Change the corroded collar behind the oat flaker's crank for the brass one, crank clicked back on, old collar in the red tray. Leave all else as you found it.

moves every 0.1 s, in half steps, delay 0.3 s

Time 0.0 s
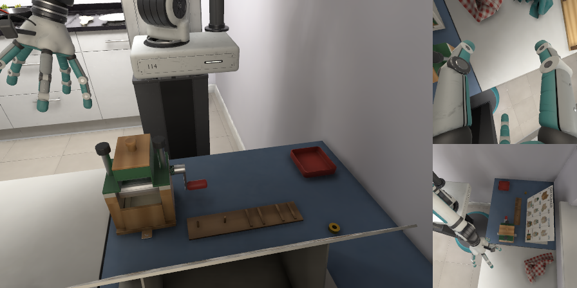C537 R410560376470590469448512584158t500410647i585472647m553573647r447573647l415472647e466443468

hold
B499504500
B495514500
R502498502 B491527500
B488536500
B487540500
B489536500
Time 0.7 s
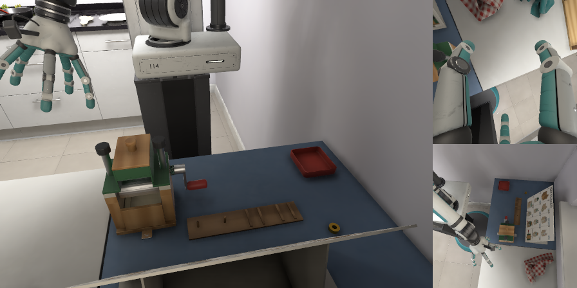C537 R414560378470590469448512584158t500410647i585472647m553573647r447573647l415472647e471443471

B492527500
R493502497 B496513500
hold
hold
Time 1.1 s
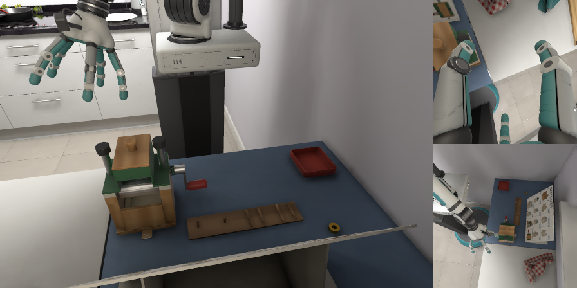C537 R430560386469590469448512584158t500410647i585472647m553573647r447573647l415472647e485443479

hold
hold
hold
hold
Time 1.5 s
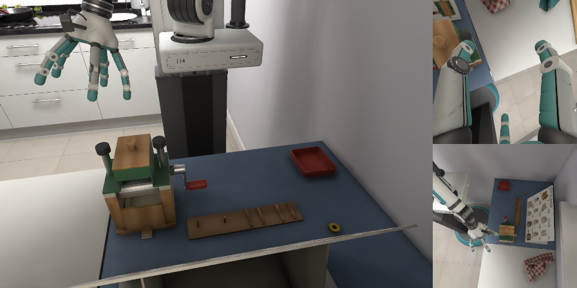C537 R429560386470590469448512584158t500410647i585472647m553573647r447573647l415472647e485443479

hold
hold
R506500499505492503500t500502500i498501500m499498500r501498500l502501500
R516500499509480505500t500506500i494502500m497495500r503495500l506502500
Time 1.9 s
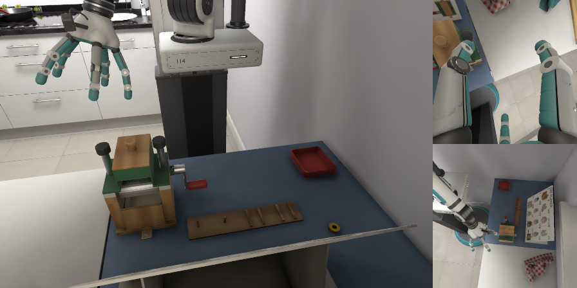C537 R430560386470590469448512584158t500410647i585472647m553573647r447573647l415472647e485443479

R528498497514468508500t500509500i492503500m495493500r505493500l508503500
R536498498518460511500t500511500i490503500m494492500r506492500l510503500
R542500497523452514500t500509500i490503500m494491500r506491500l510503500
R544500496523448514500t500507500i490503500m493491500r507491500l510503500
R544500496523448514500t500505500i490503500m494491500r506491500l510503500
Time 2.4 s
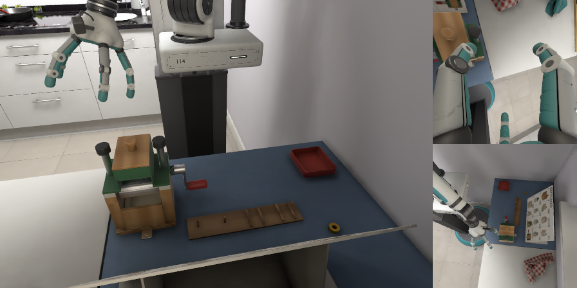C537 R434560386470591471433502575149t500417647i578475647m549567647r451567647l422475647e486443480

R542500497523448514500t500505500i490503500m493491500r507491500l510503500
R544500494523448514500t500506500i490503500m493491500r507491500l510503500
R544500496523448514500t500507500i490504500m493491500r507491500l510504500
R544500496525448514500t500508500i490504500m493491500r507491500l511504500
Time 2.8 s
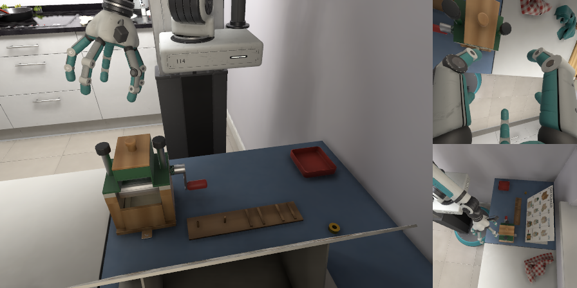C537 R444560385470592475411483543126t500427647i567478647m541556647r459556647l433478647e485443481

R542500497525448514500t500509500i489504500m493491500r507491500l511504500
R542500497523448514500t500509500i489503500m493491500r507491500l511503500
R542500497523448514500t500509500i489503500m493490500r507490500l511503500
R542500497523448514500t500508500i489503500m493490500r507490500l511504500
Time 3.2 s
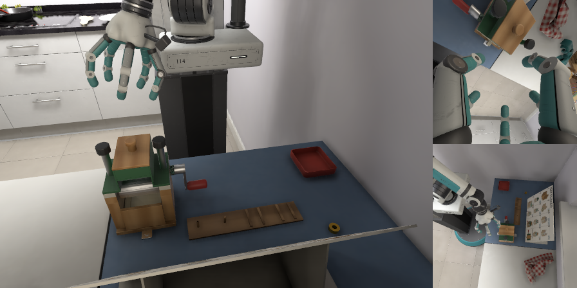C537 R454560384468593480405468502103t500435647i555482647m533546647r467546647l445482647e484443479

R542500495523448516500t500509500i488504500m493490500r507490500l512504500
R544500496523448516500t500510500i488504500m493490500r507490500l512504500
R542500497525448516500t500511500i494502500m497495500r503495500l506502500
R540502497525450516500t500512499i495502499m497496499r503496499l506502499
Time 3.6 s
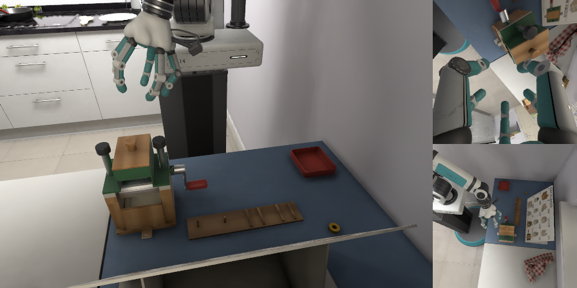C537 R463560384465592483417461460078t500446647i543486647m525535647r475535647l458486647e483443477

R540506495525450516500t500512499i497501499
R538508495527452516500t500502499i497501499m498497499r502497499
R534512496529452517500t500502499i493502498m496494498r504494498l507502498
R532516494530452519500t500501500i499500500m500499500r500499500l501500500
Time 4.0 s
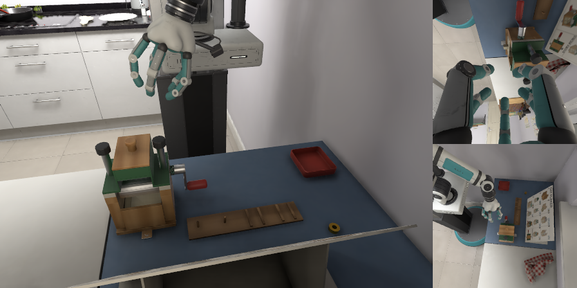C537 R472561383459590485445463425058t500459647i534489647m521528647r480528647l467489647e484443472

R532520494532454519500t500504501
R529524493532456521500t500503501l497499501
R525528493534456520500t500499500i501500500m500501500r500501500l499500500
R523532494536458520500t500503499i495502499m497496499r503496499l505502499
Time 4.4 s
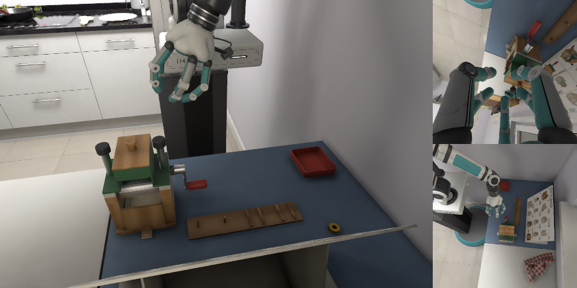C537 R480564382452587489481477405050t500463646i530490646m518524646r482524646l471491646e488444462

R521534494536460520500t500502500i500500501m500501501r500501501l499500501
R521536492536460522500t500503499i498501499m499498499r501498499l502501499
R521536494536460522500t500501501i503499501m502503501r498503501l497499501
R521536494536460522500
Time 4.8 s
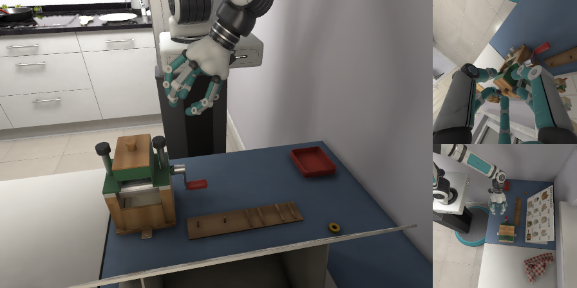C537 R485570380441581494514502401048t500465646i530490646m518525646r482525646l471491646e495448449

R521536494538460522500
R521536494538462522500i501500500
R521538494539462524500
R521538494539462524500
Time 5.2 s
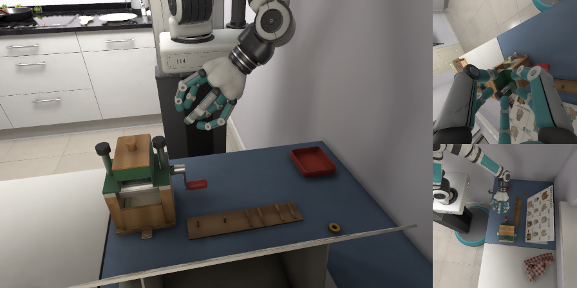C537 R490578379430571495539533414050t500467647i531490646m519526646r481526646l469490647e505455436

R521538494539464524500
R523538494539466524500
R524538496541466525500
R522540496541466527500
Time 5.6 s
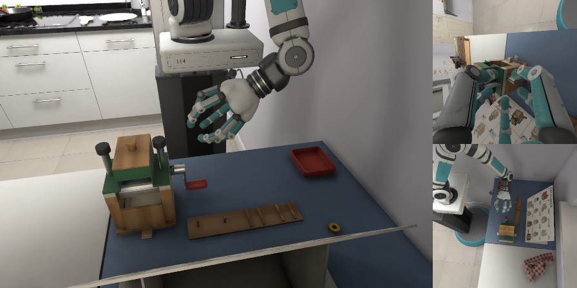C537 R495585377421561494551560438050t500467647i531490646m520527647r480527647l469490647e513462429

R521540494539468528500
R521538494537470526500
R517536495534474522500
R499530492523482514500
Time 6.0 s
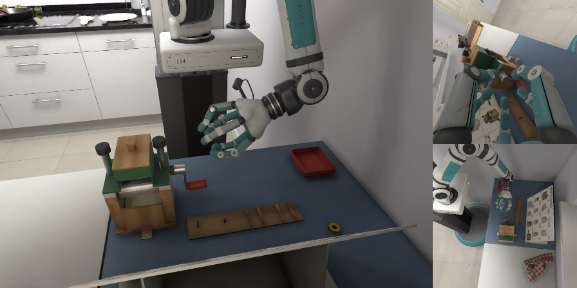C537 R500594375411545488546586478050t500467647i532490646m520527647r480527647l469490647e527478420

R478522490512490508500
R468516489
R470512491
R481504495
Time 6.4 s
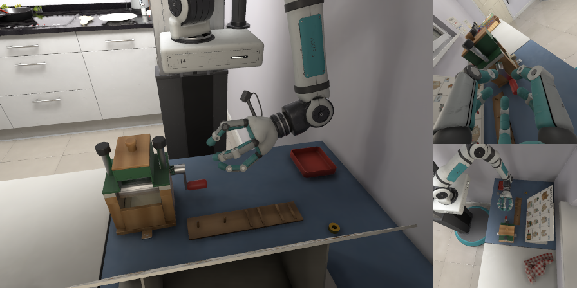C537 R502601373408535482535594504050t500467647i532490646m520527647r480527647l469490647e532487416

R490500500
hold
hold
R498498500
